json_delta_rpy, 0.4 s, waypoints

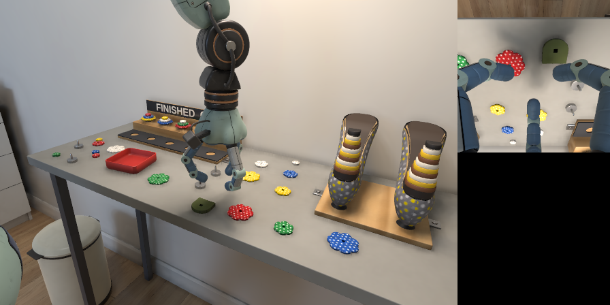R 336 -261 868, 0 0 -100, 52 85 0, 51, tips 0 -34 135, 29 16 134, -29 17 134. Base. Camera -83 -496 1136, 81 42 -40, 47 -88 2

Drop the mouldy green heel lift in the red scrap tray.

{"arm": {"position": {"x": -17.2, "y": 34.9, "z": -36.1}, "rotation": {"roll": 0.3, "pitch": 0.4, "yaw": 0.0}, "thumb": {"thumb_x": 0.0, "thumb_y": -0.1, "thumb_z": 0.0}, "index": {"index_x": 0.0, "index_y": 0.2, "index_z": -0.6}, "middle": {"middle_x": -0.1, "middle_y": 0.7, "middle_z": -0.3}}, "base": {"forward": 0.0, "left": -0.1, "turn_left": 0.0}}
